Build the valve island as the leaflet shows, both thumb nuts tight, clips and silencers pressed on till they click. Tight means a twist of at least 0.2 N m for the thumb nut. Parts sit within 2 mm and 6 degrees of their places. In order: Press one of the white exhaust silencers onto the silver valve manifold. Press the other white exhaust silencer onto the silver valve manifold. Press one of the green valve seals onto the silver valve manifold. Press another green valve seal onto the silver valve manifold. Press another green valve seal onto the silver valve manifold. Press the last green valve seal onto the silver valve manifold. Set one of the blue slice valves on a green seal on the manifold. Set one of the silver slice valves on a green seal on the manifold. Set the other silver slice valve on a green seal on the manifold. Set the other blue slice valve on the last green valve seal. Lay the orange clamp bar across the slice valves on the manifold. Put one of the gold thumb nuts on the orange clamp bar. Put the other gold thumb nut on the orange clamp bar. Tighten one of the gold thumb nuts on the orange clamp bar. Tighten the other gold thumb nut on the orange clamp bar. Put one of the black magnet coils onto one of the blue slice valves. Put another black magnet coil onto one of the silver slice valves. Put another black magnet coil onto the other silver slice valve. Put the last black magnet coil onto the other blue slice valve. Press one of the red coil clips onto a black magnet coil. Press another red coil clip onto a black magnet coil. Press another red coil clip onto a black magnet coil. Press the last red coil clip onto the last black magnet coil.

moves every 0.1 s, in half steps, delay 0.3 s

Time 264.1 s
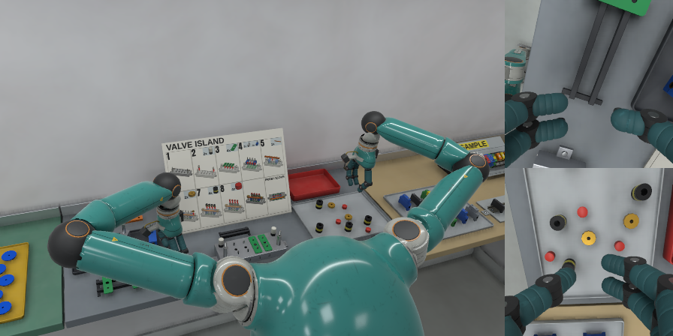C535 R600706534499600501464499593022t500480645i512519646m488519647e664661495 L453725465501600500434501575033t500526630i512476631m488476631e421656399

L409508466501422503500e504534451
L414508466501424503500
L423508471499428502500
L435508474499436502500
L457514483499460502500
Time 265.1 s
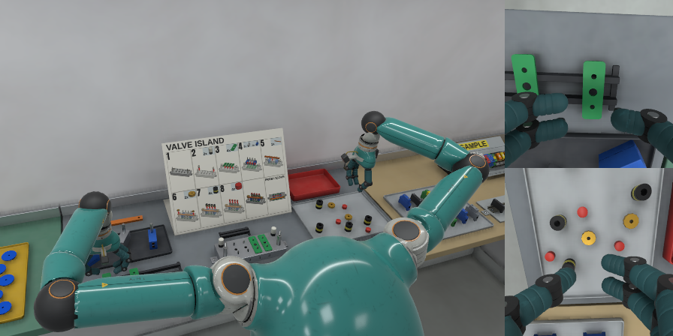C535 R600706534499600501464499593022t500480645i512519646m488519647e664661495 L414731450501600500406501466033t500526630i512476631m488476631e422669376

hold
L499514502501500503500
L497528501
L498538499
L500540500500498500500
L500534500
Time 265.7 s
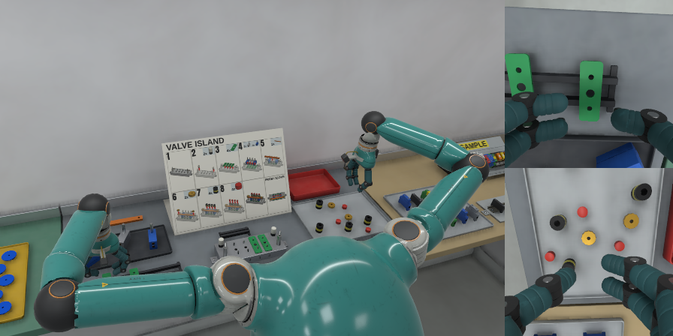C535 R600706534499600501464499593022t500480645i512519646m488519647e664661495 L414733450500600501406500466033t500526630i512476631m488476631e422669376

L500526500
L499514502
hold
hold
hold
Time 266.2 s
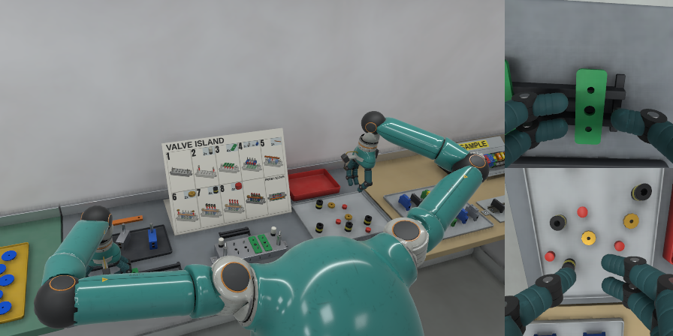C535 R600706534499600501464499593022t500480645i512519646m488519647e664661495 L414742450499600500406499465033t500526630i512476631m488476631e422668378

L500502500t500493500i500505500m500505500
L500504500
Li500505500m500505500
Li500505500m500505500
Lt500498499i500505500m500505500
Lt500503499i500505500m500505500
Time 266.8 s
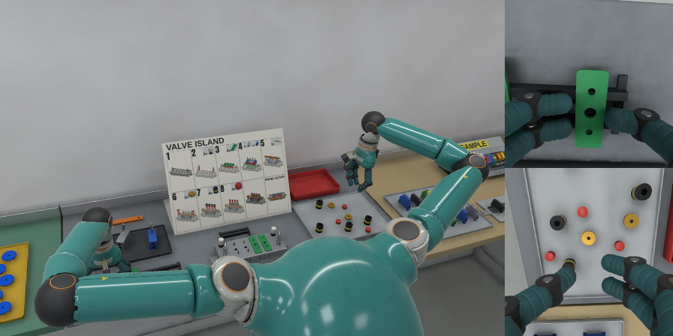C535 R600706534499600501464499593022t500480645i512519646m488519647e664661495 L414743450499600501406499465023t500520630i512480630m488480630e422668378

Lt500501499i500500501m500501500
Lt500498499i500500499
L498494499i500500499m500500499
L500486500t500496499i500502499m500502499
L500480500
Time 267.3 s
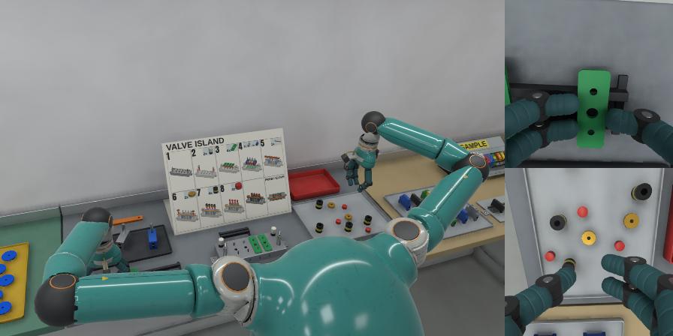C535 R600706534499600501464499593022t500480645i512519646m488519647e664661495 L414743450499600501406499465019t500521629i512484630m488485630e422668378

L500476500
L500474500m500503499
L500476500499500502500
L500484500t500497499i500503499
hold
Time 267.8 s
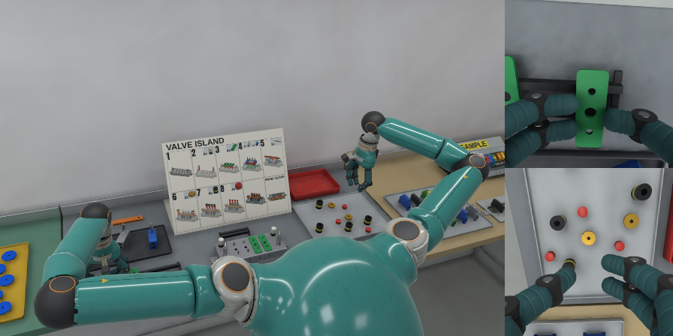C535 R600706534499600501464499593022t500480645i512519646m488519647e664661495 L414738450499600501406499465018t500519629i512484630m488484630e422668377

hold
hold
L504482502
L513462506
L541456516
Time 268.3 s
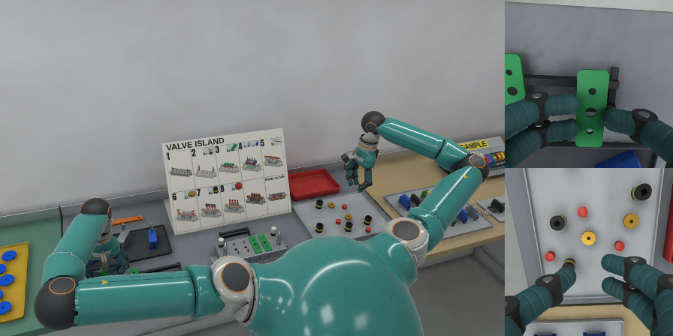C535 R600706534499600501464499593022t500480645i512519646m488519647e664661495 L414736450498600500406499465018t500519629i512484630m488484630e422668377

L573462529
L597474539500500500500
L610484543
L615490543501500498500
L615490543
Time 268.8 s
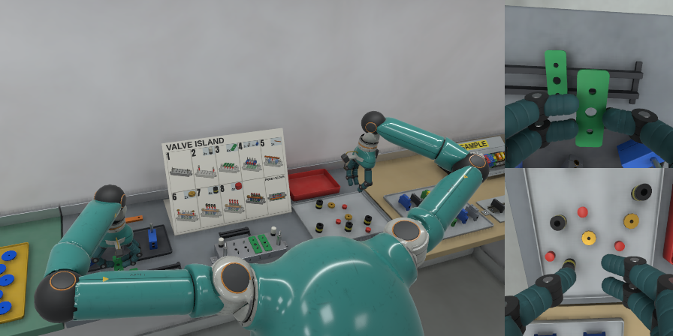C535 R600706534499600501464499593022t500480645i512519646m488519647e664661495 L425726455498600500406498465018t500520630i512484630m488484630e422666379

L617490544e505454589
L617490544503500499500e515446597
L617490544e524446601
L617492544e534452608
L614490545e544454609
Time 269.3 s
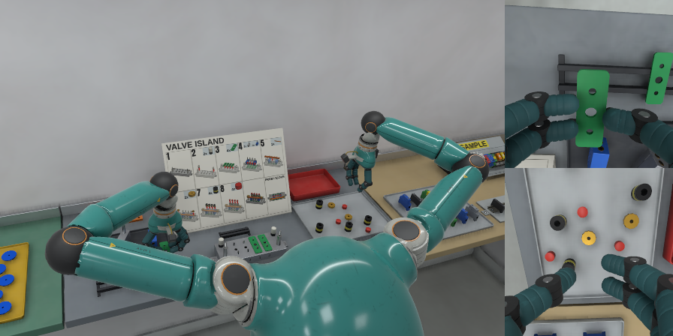C535 R600706534499600501464499593022t500480645i512519646m488519647e664661495 L456723467498600501406498465018t500519630i512484630m488484630e421657399

L614490545e556458608
L612496544e562466604
L605510541502500496500e569472594
L581536531e574462572
L551558519e583450552
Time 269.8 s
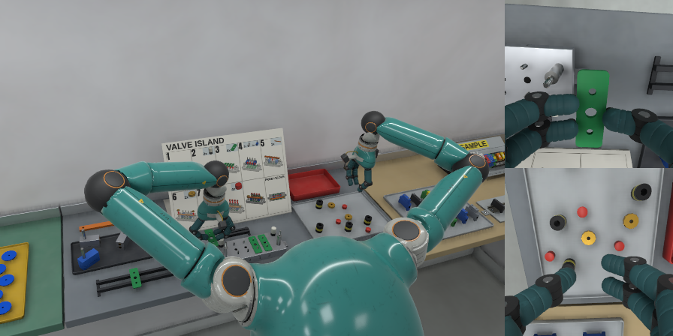C535 R600706534499600501464499593022t500480645i512519646m488519647e664661495 L487721479497600502406498465018t500519630i512484630m488484630e432643429

L520556510e568456529
L503542504e543476517
L498522499e519490507
Le506496501
Lt500496498i500502500m500502500
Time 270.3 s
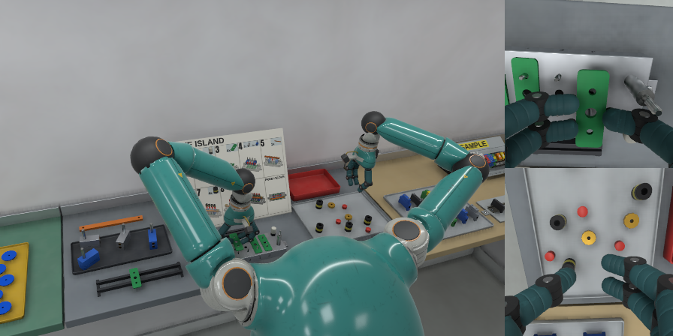C535 R600707534499600501464499593022t500480645i512519646m488519647e664661495 L503731485499600502406499465018t500519630i512484630m488484630e452633448

L500500500
hold
L500504500499500502500
L502506501
L502510501499500502500
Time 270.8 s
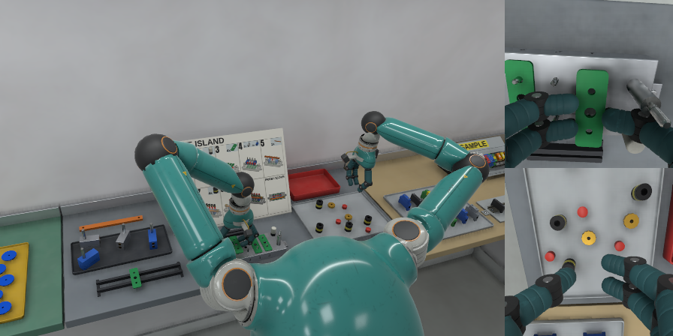C535 R600706534499600501464499593022t500480645i512519646m488519647e664661495 L503734485499600502406500465018t500519629i512484631m488484631e455631448

L500510500e513496506
L498512499e515494505
L500510500e515494505
L500508500
hold
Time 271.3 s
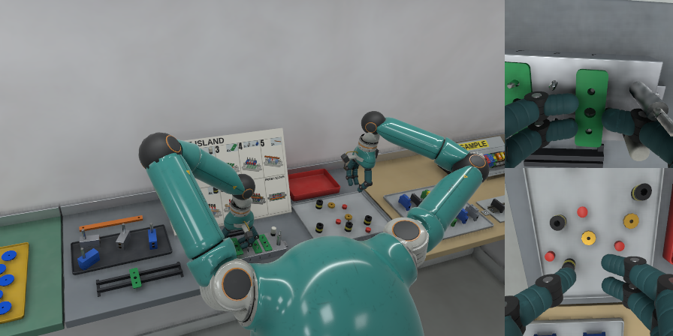C535 R600706534499600501464499593022t500480645i512519646m488519647e664661495 L503736485498600502406499465018t500519629i512484631m488484631e456631450

L500502500
Lt500498499m500502499
Li500502499
L500500500t500499500i500501500m500501500
L500498500t500501500i500499500m500499500
Lt500502500i500497500m500497500
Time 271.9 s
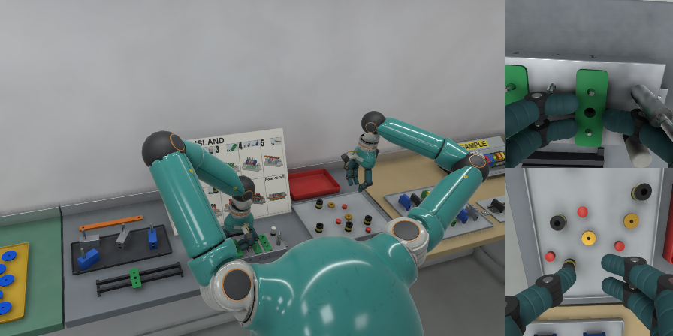C535 R600706534499600501464499593022t500480645i512519646m488519647e664661495 L503737485498600502406499465018t500519629i512484631m488484631e458630451

Lt500504500i500496500m500496500
Lt500506500i500492500m500492500
L500498500
L500482500m500494500
L500464500e480498481
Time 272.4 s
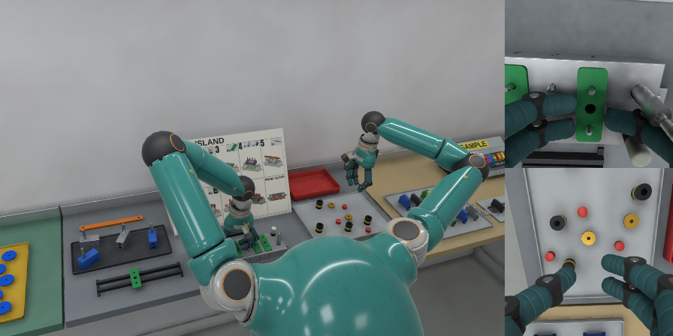C535 R600706534499600501464499593022t500480645i512519646m488519647e664661495 L503737485498600502406499465022t500521629i512482631m488482631e458630451

L490442497m500499499e460504467
L475430492e443510452
L445442480m500501500e425524436
L418468468500498500500e413538424
L398490463e406556411
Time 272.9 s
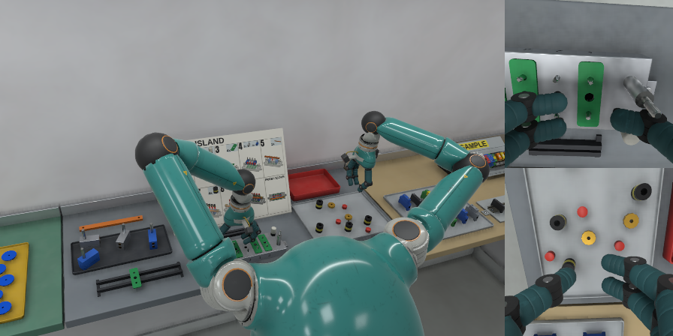C535 R600706534499600501464499593022t500480645i512519646m488519647e664661495 L502729485498600502406499465034t500526629i512475631m488475631e454630446

L391506459e417562406
L387514458497500501500e431564401
L389512459497498501500e445562399
L389512459
L390514457
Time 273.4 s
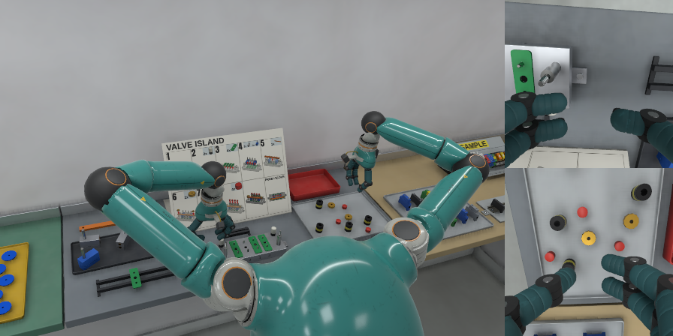C535 R600707534499600501464499593022t500480645i512519646m488519647e664661495 L480722477499600502407500464033t500526629i512475631m488475631e431642424

L392518456498500499500
L395520455
L405518458499498502500
L418518462499498502500
L445520475
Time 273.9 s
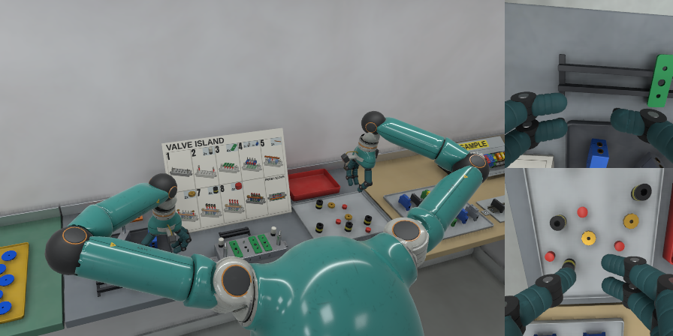C535 R600706534499600501464499593022t500480645i512519646m488519647e664661495 L450726465500600501407500463033t500526629i512475631m488475631e421658396

L472522489
L488514496
hold
hold
hold
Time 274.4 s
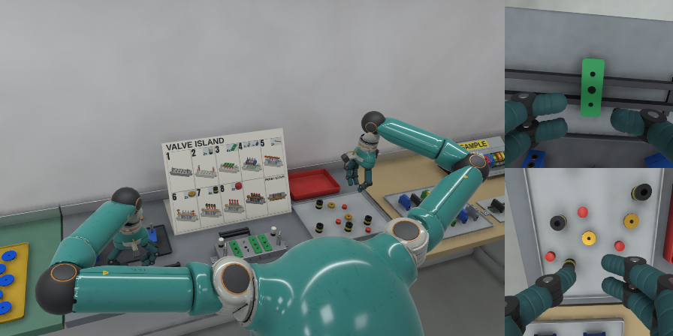C535 R600706534499600501465499593022t500480645i512519646m488519647e664661495 L432731456500600501407500462033t500526629i512475631m488475631e421665382

hold
hold
L502500501
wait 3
L501516498
L501530498
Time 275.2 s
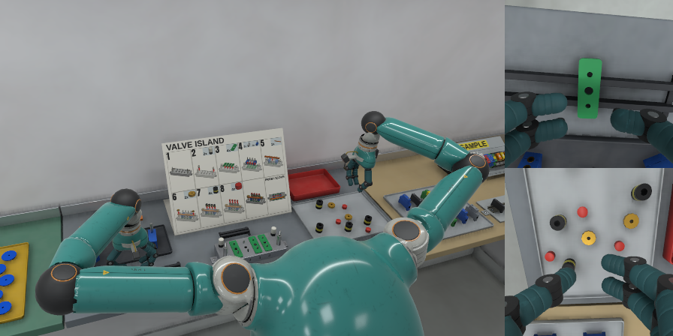C535 R600706534499600501464499593022t500480645i512519646m488519647e664661495 L431732456500600501407500462033t500526629i512475631m488475631e421665382

L501538498
L501540498
L501536498
L498528499
L500514500501500498500
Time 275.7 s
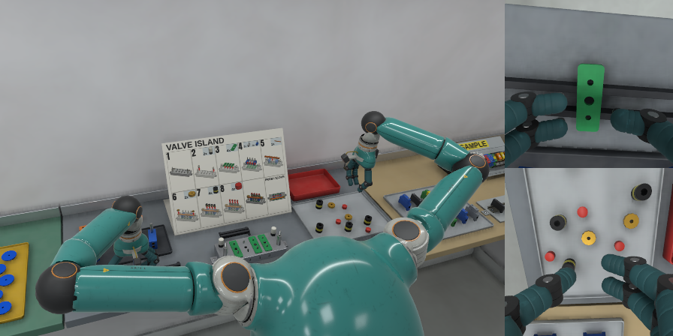C535 R600706534499600501464499593022t500480645i512519646m488519647e664661495 L432738456500600500407500462033t500526629i512475631m488475631e421665383

L500504500
hold
hold
L500502500t500495500i500505500m500505500
L500504500
